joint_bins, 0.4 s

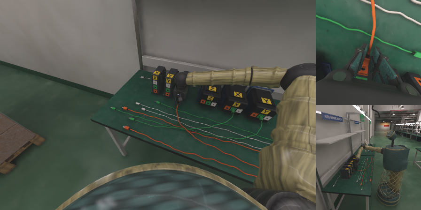R joints 100 51 65 111 -99 -72 92, 721 -253 52, 13 -8 -99, 51 86 0, 18. Torso joints 631. Base. Head -8 47. Camera 129 -12 679, 68 -9 -73, -14 -99 0

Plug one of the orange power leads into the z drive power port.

128 127 127 123 130 129 124 0 128 128 128 128 128 128
